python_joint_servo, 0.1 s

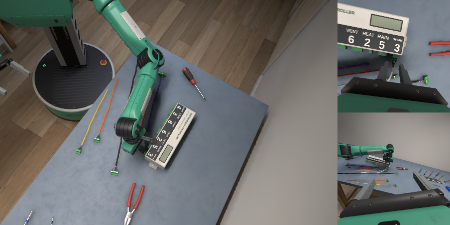R joints 45 32 -33 136 -128 63 -4, 508 -27 303, 55 80 -23, 81 -44 40, 110. L joints 62 37 -47 73 -135 102 73, 737 398 65, 14 22 -97, 80 -60 -2, 30. Torso joints 564. Camera 1012 363 1182, -35 15 -92, 13 99 11
right.servo_j([0.794, 0.557, -0.569, 2.377, -2.231, 1.092, -0.076])
right.gripper.move(0.110)
left.servo_j([1.081, 0.648, -0.825, 1.273, -2.349, 1.779, 1.273])
left.gripper.move(0.030)
torso.move(0.564)

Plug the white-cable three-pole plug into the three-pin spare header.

right.servo_j([0.795, 0.557, -0.569, 2.377, -2.230, 1.093, -0.076])
left.servo_j([1.148, 0.672, -0.878, 1.324, -2.280, 1.829, 1.321])
